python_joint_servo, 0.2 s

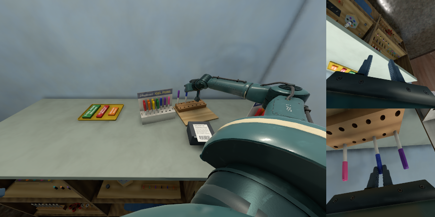R joints 44 88 -51 84 63 -35 33, 526 -640 150, 73 -30 -61, 38 93 0, 12. L joints 120 60 -125 122 -103 59 -125, 467 244 139, 42 -7 -90, 17 99 0, 46. Torso joints 371. Base. Head -40 36. Camera 97 -56 495, 62 -52 -58, -64 -77 0
right.servo_j([0.773, 1.532, -0.896, 1.473, 1.105, -0.607, 0.575])
right.gripper.move(0.012)
left.servo_j([2.094, 1.051, -2.183, 2.130, -1.800, 1.033, -2.186])
left.gripper.move(0.046)
torso.move(0.371)
base.move(0.000, 0.000, 0.000)
head.move(-0.698, 0.621)

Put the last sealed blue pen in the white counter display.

right.servo_j([0.805, 1.540, -0.864, 1.484, 1.136, -0.666, 0.537])
right.gripper.move(0.009)
